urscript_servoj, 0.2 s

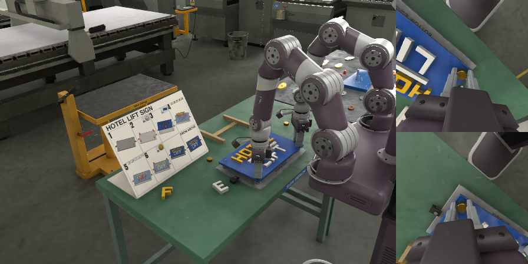R joints -8 16 40 112 -1 11 142, 342 -152 54, 0 0 -100, -72 69 0, 24. L joints -8 24 27 120 0 9 -141, 343 148 57, 0 0 -100, -51 86 0, 24. Torso joints 724. Base. Camera -268 1089 871, 61 -62 -49, -73 -68 -4
servoj([-0.1311, 0.2851, 0.7068, 1.9555, -0.0134, 0.1924, 2.4809]) # right
rq_move(190) # right
servoj([-0.1456, 0.4220, 0.4753, 2.0961, -0.0049, 0.1505, -2.4617]) # left
rq_move(190) # left
set_torso([0.724])
set_base([0.000, 0.000, 0.0000])

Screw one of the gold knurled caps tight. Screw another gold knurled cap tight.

servoj([-0.1296, 0.2857, 0.7056, 1.9547, -0.0133, 0.1949, 2.4713]) # right
servoj([-0.1465, 0.4226, 0.4743, 2.0948, -0.0025, 0.1531, -2.4631]) # left
rq_move(149) # left
set_base([0.000, 0.000, 0.0001])
